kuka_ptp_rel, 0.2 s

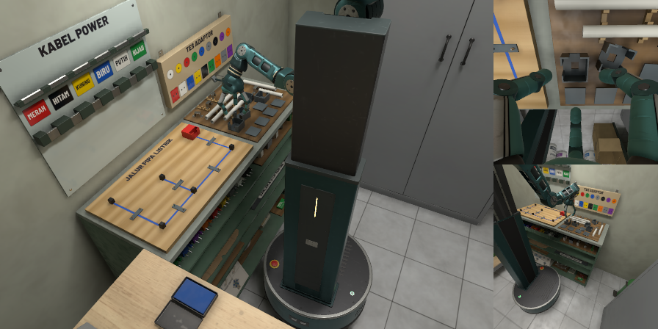R joints -72 27 78 38 -92 113, 158 467 964, 0 -1 -100, 82 -57 0, 74, tips 0 -46 153, 39 23 153, -39 23 153. Torso joints 813. Base. Camera -949 -163 1823, 64 35 -68, 42 -90 -6

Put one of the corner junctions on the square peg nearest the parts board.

PTP_REL {A1 -0.23, A2 -0.01, A3 -3.64, A4 -0.03, A5 2.99, A6 -2.05}
GRIP(74.6)
